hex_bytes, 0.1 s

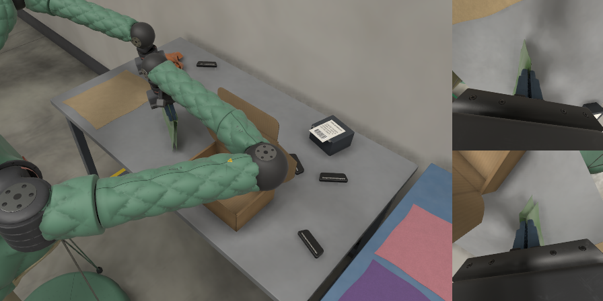R -184 877 1020, 15 99 3, -95 15 -29, 3. L -255 877 1217, 15 99 4, 94 -15 29, 3. Base. Camera 1052, 0 72 70, 100 -1 0

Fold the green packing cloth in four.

8107FF7F0831819895F3C7F58918097D17E38A4F2D800800800
